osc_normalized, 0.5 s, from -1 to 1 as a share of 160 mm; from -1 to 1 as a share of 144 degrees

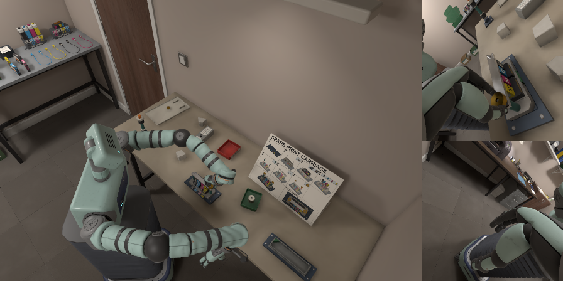R 522 -309 180, 0 1 -100, -95 -30 0, 63, tips 13 2 105, 18 77 106, 3 77 105. L 514 100 99, 0 -1 -100, 85 -52 0, 11, tips 14 -22 104, 12 -55 106, 5 -37 53. Base. Camera 520 -668 1314, 0 67 -74, 100 -2 -1

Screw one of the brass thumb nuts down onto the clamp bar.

[-0.001, -0.002, 0.000, 0.000, 0.000, 0.000, -0.56, 0.000, 0.000, 0.000, 0.000, 0.000, 0.000, 0.000, 0.000, 0.000, 0.004, 0.008, -0.002, 0.000, 0.001, -0.423, 1.00, 0.000, 0.000, 0.000, 0.000, 0.000, 0.000, 0.000, 0.000, 0.000, 0.000, 0.000, 0.000]
